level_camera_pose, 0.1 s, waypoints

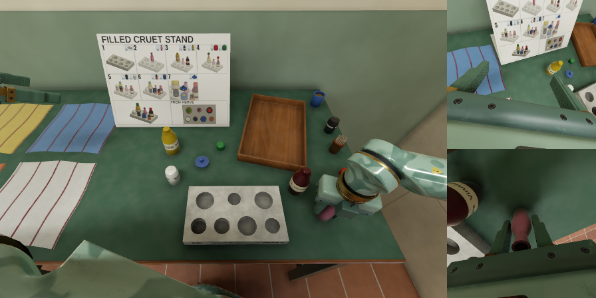R 262 489 183, 0 100 0, 95 0 -32, 36. L -404 257 366, 39 65 65, 86 -1 -51, 110. Base. Head 19 52. Camera 1333, 0 79 62, 100 0 0
R566622296500600500595500468036 L399564341539565565586499449110 B500500500 E500500

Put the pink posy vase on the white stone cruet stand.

R566622296500600500594500467027 L399564342 E503500
